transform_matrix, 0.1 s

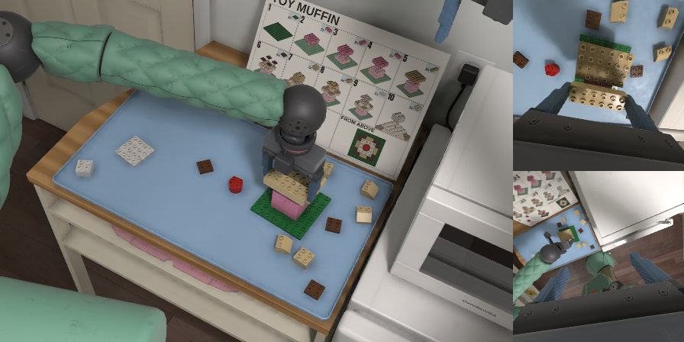R 519 -429 581, 0 0 -100, -48 -88 0, 110. L 610 -208 119, 0 0 -100, -43 -90 0, 95. Camera -105 -216 1079, 60 6 -79, 17 -98 5
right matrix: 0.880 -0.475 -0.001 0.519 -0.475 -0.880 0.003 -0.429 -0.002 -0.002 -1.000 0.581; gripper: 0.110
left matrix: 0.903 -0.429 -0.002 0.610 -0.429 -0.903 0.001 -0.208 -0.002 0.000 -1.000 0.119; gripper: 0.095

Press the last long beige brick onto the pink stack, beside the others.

left matrix: 0.903 -0.429 -0.003 0.610 -0.429 -0.903 0.001 -0.207 -0.003 0.001 -1.000 0.109; gripper: 0.083
